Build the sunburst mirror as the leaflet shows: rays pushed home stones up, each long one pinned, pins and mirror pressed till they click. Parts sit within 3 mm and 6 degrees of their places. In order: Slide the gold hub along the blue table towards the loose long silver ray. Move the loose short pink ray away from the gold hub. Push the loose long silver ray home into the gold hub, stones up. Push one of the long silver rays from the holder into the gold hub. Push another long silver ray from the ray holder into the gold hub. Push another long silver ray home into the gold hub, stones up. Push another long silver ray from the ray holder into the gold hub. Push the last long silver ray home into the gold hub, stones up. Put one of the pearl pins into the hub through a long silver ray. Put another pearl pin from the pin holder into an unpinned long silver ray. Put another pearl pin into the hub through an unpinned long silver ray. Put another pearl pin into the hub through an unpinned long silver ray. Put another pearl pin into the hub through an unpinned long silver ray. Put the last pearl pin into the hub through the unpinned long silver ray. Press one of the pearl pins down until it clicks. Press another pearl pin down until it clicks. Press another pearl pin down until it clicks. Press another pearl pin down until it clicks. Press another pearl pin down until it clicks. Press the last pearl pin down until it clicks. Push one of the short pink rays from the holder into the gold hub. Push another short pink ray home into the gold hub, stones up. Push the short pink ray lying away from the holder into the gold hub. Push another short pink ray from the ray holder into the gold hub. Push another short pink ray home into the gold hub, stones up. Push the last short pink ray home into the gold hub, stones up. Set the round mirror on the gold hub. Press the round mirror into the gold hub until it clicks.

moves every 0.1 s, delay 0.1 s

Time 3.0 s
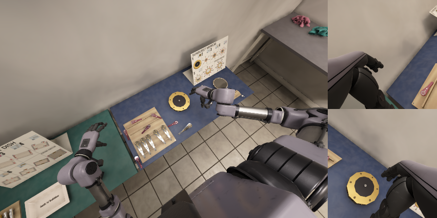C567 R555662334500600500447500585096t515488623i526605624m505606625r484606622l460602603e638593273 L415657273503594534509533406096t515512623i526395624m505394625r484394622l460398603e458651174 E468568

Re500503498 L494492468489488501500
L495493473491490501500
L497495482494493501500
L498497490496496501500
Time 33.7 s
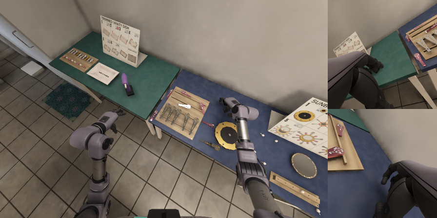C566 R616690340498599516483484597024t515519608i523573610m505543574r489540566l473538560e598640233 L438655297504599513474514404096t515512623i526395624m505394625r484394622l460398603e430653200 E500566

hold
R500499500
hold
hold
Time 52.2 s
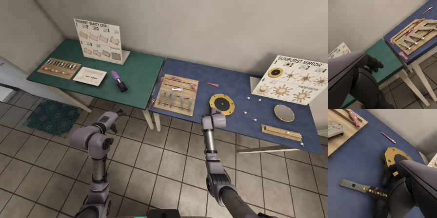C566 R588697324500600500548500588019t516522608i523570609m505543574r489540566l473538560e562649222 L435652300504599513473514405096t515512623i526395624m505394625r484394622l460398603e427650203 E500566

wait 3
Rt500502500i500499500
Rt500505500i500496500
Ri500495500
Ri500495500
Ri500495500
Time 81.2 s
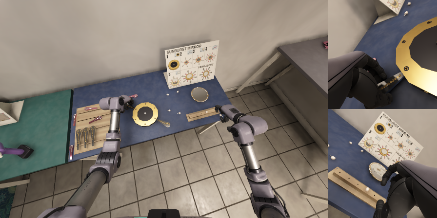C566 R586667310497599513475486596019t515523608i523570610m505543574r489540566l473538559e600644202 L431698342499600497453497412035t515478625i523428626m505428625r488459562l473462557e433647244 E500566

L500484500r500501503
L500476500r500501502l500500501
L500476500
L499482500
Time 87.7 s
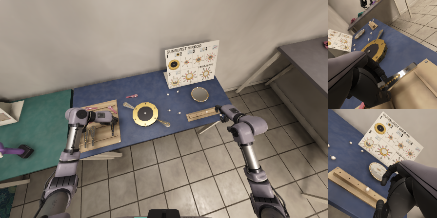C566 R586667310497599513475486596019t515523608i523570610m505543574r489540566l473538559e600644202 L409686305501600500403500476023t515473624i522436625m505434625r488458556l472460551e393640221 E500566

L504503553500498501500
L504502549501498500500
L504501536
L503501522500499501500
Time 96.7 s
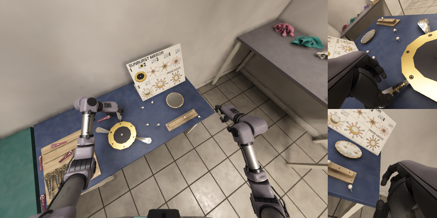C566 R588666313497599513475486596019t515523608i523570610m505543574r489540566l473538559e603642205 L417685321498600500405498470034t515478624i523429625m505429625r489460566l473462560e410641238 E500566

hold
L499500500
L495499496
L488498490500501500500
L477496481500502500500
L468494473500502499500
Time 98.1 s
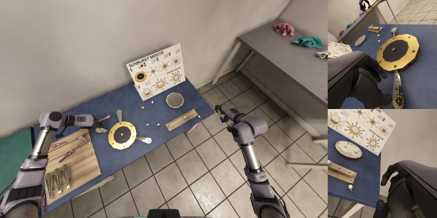C566 R588666313496599513475486596019t515523608i523570610m505543574r489540566l473538559e603642205 L387679296500600500403500477034t515478624i523429625m505429625r489460566l473462560e377622215 E500566

hold
hold
B499501501
B495505505
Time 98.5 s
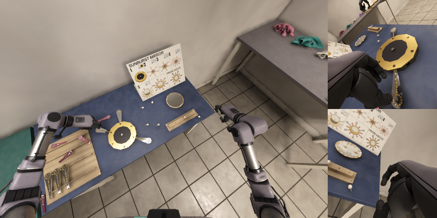C566 R588666313497599513475486596019t515523608i523570610m505543574r489540566l473538559e603642205 L386679295500600500403500477034t515478624i523429625m505429625r489460566l473462560e376621214 E500566

B486514513
B476523522
B468531529
L499500498 B462538535
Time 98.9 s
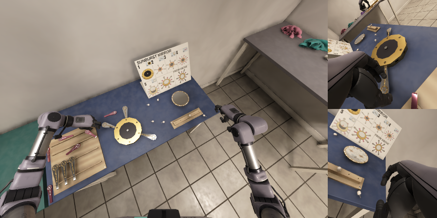C566 R583663310496599513473486595019t515523608i523570610m505543574r489540566l473538559e602640203 L382677289500600500403500475034t515478624i523429625m505429625r489460566l473462560e375619210 E500566

B457542540
B455543542
B457541540
B461537535
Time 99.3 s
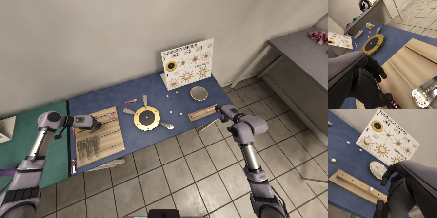C565 R582662313496599513473487595019t515523608i523570610m505543574r489540566l473538559e602639207 L381676293500600500403500475034t515478624i523429625m505429625r489460566l473462560e374618216 E500566

B467532530
B475525524
B484516516
hold
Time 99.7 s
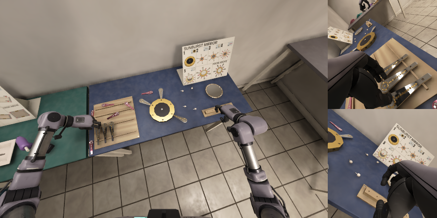C566 R584663313497599513476487596019t515523608i523570610m505543574r489540566l473538559e599640205 L382677297500600500402500478034t515478624i523429625m505429625r489460566l473462560e372618218 E500566

hold
hold
hold
hold
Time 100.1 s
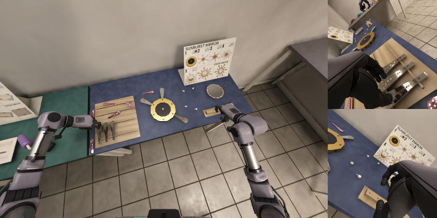C566 R590662315497599513474486596019t515523608i523570610m505543574r489540566l473538559e605638207 L388675297500600500403500477034t515478624i523429625m505429625r489460566l473462560e377617215 E500566

hold
hold
L500505498
L500512497
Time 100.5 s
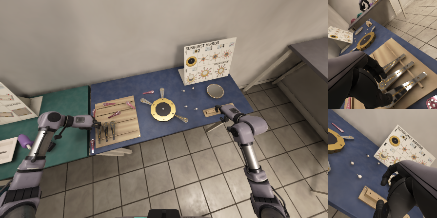C566 R590662315497599513474486596019t515523608i523570610m505543574r489540566l473538559e605638207 L388675296500600500403500477034t515478624i523429625m505429625r489460566l473462560e377617215 E500566

L500519495
L499523494
L499522495
L500520497
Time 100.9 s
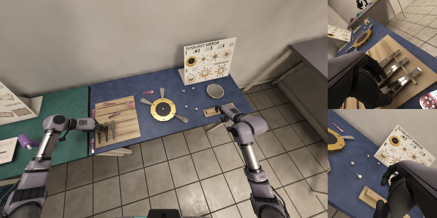C566 R590662315497599513474486596019t515523608i523570610m505543574r489540566l473538559e605638207 L387684294500600500403500477034t515478624i523429625m505429625r489460566l473462560e380620215 E500566

L500516499
L500512500
L500506500
hold
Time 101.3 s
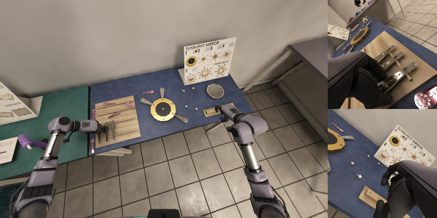C566 R590662315497599513474486596019t515523608i523570610m505543574r489540566l473538559e605638207 L388690294500600500403500477034t515478624i523429625m505429625r489460566l473462560e384624216 E500566

L500501500
hold
Lt500498500i500502500m500502500
Lt500495500i499505500m500505500
Lt500495500i499505500
Lt500495500i499506500m500505500
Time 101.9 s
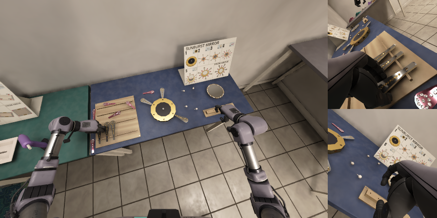C566 R590662315497599513474486596019t515523608i523570610m505543574r489540566l473538559e605638207 L388690294500600501403501477030t515476624i522431626m505430625r489460566l473462560e384625216 E500566

Lt500498500i499506500m500501500
Lt500501500i499506500
Lt500495499i500502499m500502499r500500499l500500499
Lt501489497i500502498m500504498r500500497l500500497
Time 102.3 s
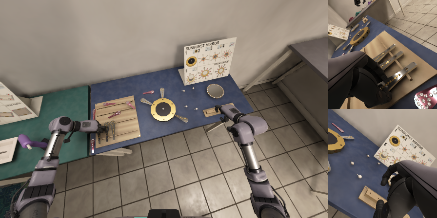C566 R590662315497599513474486596019t515523608i523570610m505543574r489540566l473538559e605638207 L388690294500600500403500477025t515475625i522436626m505433625r489460566l473462560e384625216 E500566

Lt501488497
Lt501490498i500504499m500504499r500500497l500500498
Lm500505499r500500497l500500498
Lt500492498r500500497l500500498
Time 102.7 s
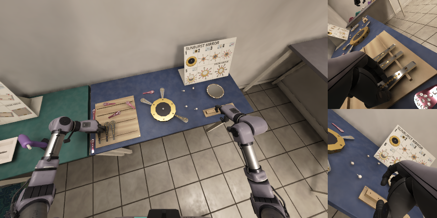C566 R590662315497599513474486596019t515523608i523570610m505543574r489540566l473538559e605638207 L388691294500600500403500477023t515472624i522435625m505433625r489460563l473462557e384625216 E500566

Li500505499r500500497l500500498
hold
Lt501491498r500499497l500499498
hold
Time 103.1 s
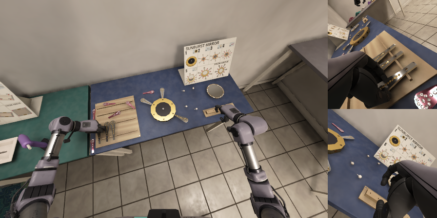C566 R590662315497599513474486596019t515523608i523570610m505543574r489540566l473538559e605638207 L388691294500600500403500477023t515473624i522436625m505434625r489460559l473462555e384625216 E500566

L500500501
Lr500499499l500499498
hold
hold
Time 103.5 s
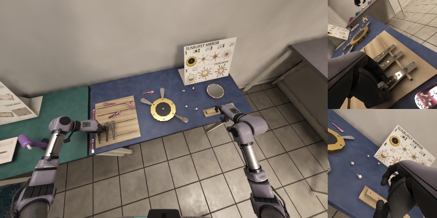C566 R590662315497599513474486596019t515523608i523570610m505543574r489540566l473538559e605638207 L388690294500600500403500477023t515473624i522436625m505434625r488459557l472461552e384625216 E500566

L500493500r500499499l500499499
L501485500
L500479499
L500478498499502500500
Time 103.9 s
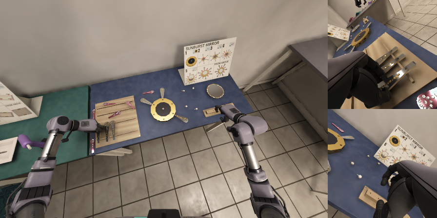C566 R590662315497599513474486596019t515523608i523570610m505543574r489540566l473538559e605638207 L388686294500600501403500477023t515473624i522436625m505434625r488458556l472460551e382623215 E500566

L501485492499508500500
L504493484500515500500
L506499474500524500500
L507502467500531499500
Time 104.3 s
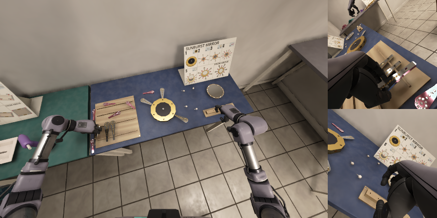C566 R590662314497599513474486596019t515523608i523570610m505543574r489540566l473538559e605638207 L389681289499600500400499494023t515473624i522436625m505434625r488458556l472460551e378618213 E500566

L507503465500533499500
L507503467500531500500
L506502475499524500500
L504501484499515500500
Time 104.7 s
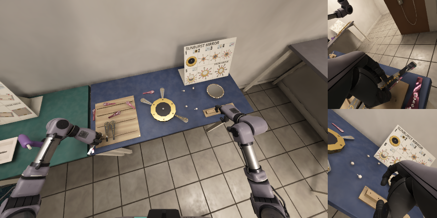C566 R590662314497599513474486596019t515523608i523570610m505543574r489540566l473538559e605638207 L392682275500600501408500539023t515473624i522436625m505434625r488458556l472460551e378619209 E500566

L501500493500507500500
L500500498
hold
L500500500499500500500
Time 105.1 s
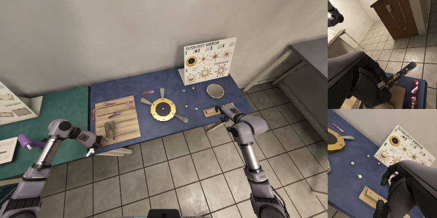C566 R590662315497599513474486596019t515523608i523570610m505543574r489540566l473538559e605638207 L393682272500600501412500548023t515473624i522436625m505434625r488458556l472460551e379619208 E500566

L500500500
hold
hold
hold
B502498498
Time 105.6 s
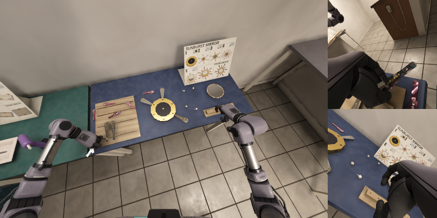C566 R590662315497599513474486596019t515523608i523570610m505543574r489540566l473538559e605638207 L393682272500600500412500548023t515473624i522436625m505434625r488458556l472460551e379620208 E500566

B506493494
B511486488
B517479481
B523473475
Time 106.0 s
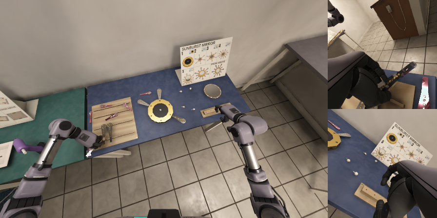C566 R587664313497599513476486596019t515523608i523570610m505543574r489540566l473538559e600640206 L389684274500600500413500549023t515473624i522436625m505434625r488458556l472460551e374622209 E500566

B528466470
B532460465
B536455460
B538452456
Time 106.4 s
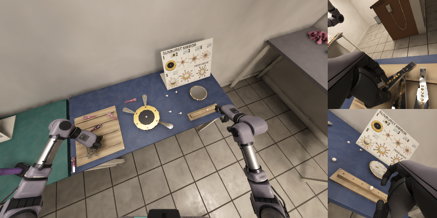C566 R591662314497599513476486596019t515523608i523570610m505543574r489540566l473538559e602638206 L394682275500600500413500549023t515473624i522436625m505434625r488458556l472460551e377620207 E500566

B540450455
B541448454
B542446452
B542446452
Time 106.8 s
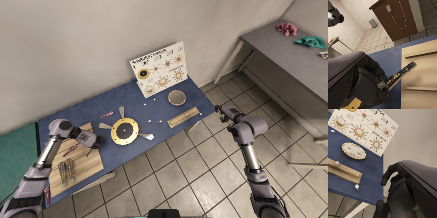C566 R592662315497599513477486596019t515523608i523570610m505543574r489540566l473538559e601638206 L394682277500600500413500550023t515473624i522436625m505434625r488458556l472460551e376620209 E500566

B542447453
B539451456
B536455459
B533459463
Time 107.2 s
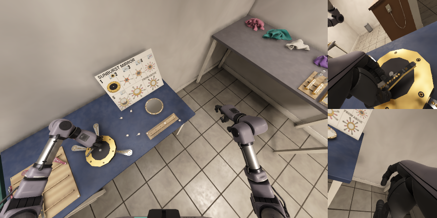C566 R592664314497599513476486596019t515523608i523570610m505543574r489540566l473538559e603640206 L394684275500600500413500549023t515473624i522436625m505434625r488458556l472460551e377622207 E500566

B530463467
B525469472
B520476478
B514483484
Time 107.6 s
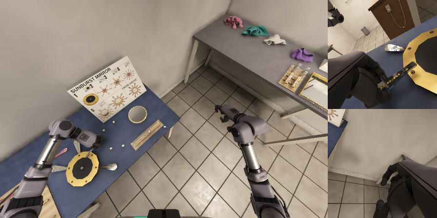C566 R594661311497599513475486596019t515523608i523570610m505543574r489540566l473538559e607638203 L397682271500600500413500549023t515473624i522436625m505434625r488458556l472460551e381620205 E500566

B509489490
hold
hold
L498500499
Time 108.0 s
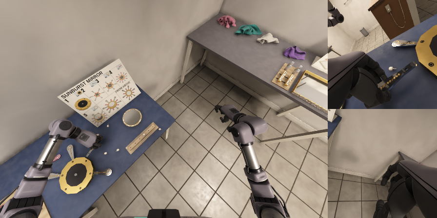C565 R588667312497599513475486596019t515523608i523570610m505543574r489540566l473538559e603643204 L391687271500600500412500548023t515473624i522436625m505434625r488458556l472460551e377625207 E500566

hold
hold
hold
L500501500
L499505499
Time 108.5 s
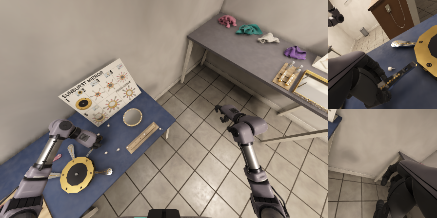C566 R589662311497599513474486596019t515523608i523570610m505543574r489540566l473538559e604639203 L392683268500600500412500548023t515473624i522436625m505434625r488458556l472460551e379621204 E500566

L497511498501501500500t502491498m500505498
L496517497
L497520497
L498518498
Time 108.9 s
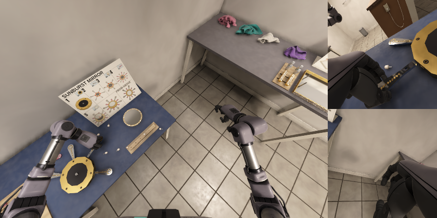C566 R589662311497599513474486596019t515523608i523570610m505543574r489540566l473538559e604639203 L391687267500600501412500548023t516473624i522436625m505434625r488458556l472460551e381623204 E500566

L499514499
L499507499
L500502500
hold
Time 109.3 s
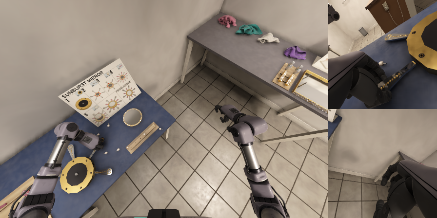C566 R589662311497599513474486596019t515523608i523570610m505543574r489540566l473538559e604639203 L390693266500600501412500548023t516473624i522436625m505434625r488458556l472460551e384627204 E500566

hold
L500500500500502501500
hold
L500500500500502501500t500491498
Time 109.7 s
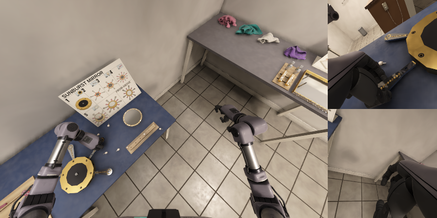C566 R589662311497599513474486596019t515523608i523570610m505543574r489540566l473538559e604639203 L390693266500600501413499549023t516473624i522436625m505434625r488458556l472460551e385627205 E500566

L500499500499502501500
hold
L500500501500501501500
hold
